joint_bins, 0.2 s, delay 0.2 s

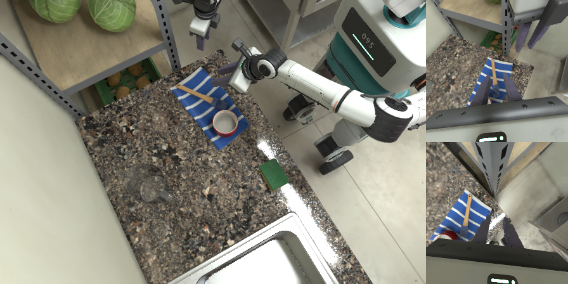R joints 121 48 -114 87 -76 92 -95, 516 -326 149, 6 -9 -99, -77 -64 1, 36. L joints 118 1 -111 78 -70 42 20, 541 -170 170, 35 -50 -79, -82 -57 0, 36. Torso joints 372. Camera 781 293 1147, -12 -27 -95, -88 48 -3

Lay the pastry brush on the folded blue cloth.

done
